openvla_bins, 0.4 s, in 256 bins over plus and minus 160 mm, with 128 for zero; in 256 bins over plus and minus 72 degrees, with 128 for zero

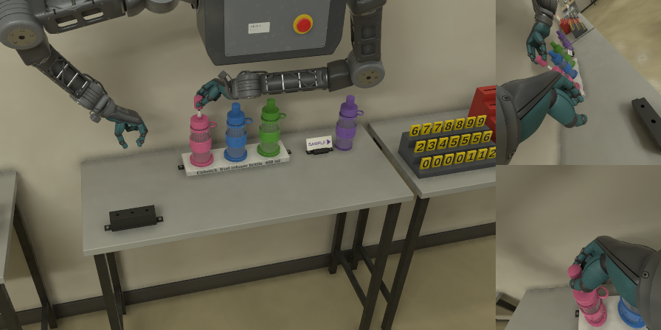R -160 -214 1794, -77 52 38, -4 -62 78, 24, tips 15 26 125, 24 64 126, 6 66 125, -10 43 56. L -362 -69 1688, -1 78 62, -91 25 -33, 28, tips 15 -25 125, 24 -68 126, 6 -68 126, -10 -41 66. Base. Camera 1213, 1 -79 -62

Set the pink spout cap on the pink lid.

128 133 132 127 129 127 23 128 130 127 128 127 128 128 127 128 128 128 128 128 128 128 128 128 128 74 128 128 128 128 128 128 128 128 128 128 128 128 128 128 128
